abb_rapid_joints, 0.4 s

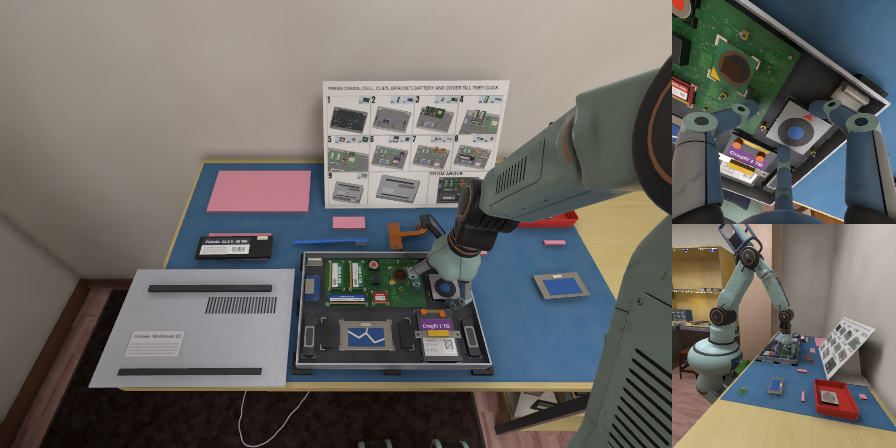R joints 3 18 123 10 29 79, 373 -1 28, 0 7 -100, 1 -100 -7, 66, tips 0 -41 147, 35 21 147, -36 20 147. Torso joints 230. Base. Head 0 52. Camera 50 210 648, 62 0 -79, 0 -100 0
MoveAbsJ [2.7,18.4,123.3,9.5,29.3,78.6], vmax, fine, tool0;
g_MoveTo 65.7;
Set_thumb [0.0,-41.2,146.6];
Set_index [34.6,20.8,146.8];
Set_middle [-35.7,20.2,146.9];
Set_torso [229.9];
Set_base [0.0,0.0,0.0];
Set_head [0.0,52.0];

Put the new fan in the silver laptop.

MoveAbsJ [2.8,18.4,123.2,9.8,29.2,78.2], vmax, fine, tool0;
g_MoveTo 60.7;
Set_thumb [0.0,-52.0,146.1];
Set_index [30.0,26.6,144.2];
Set_middle [-29.2,28.0,144.3];
Set_base [0.2,0.0,0.0];
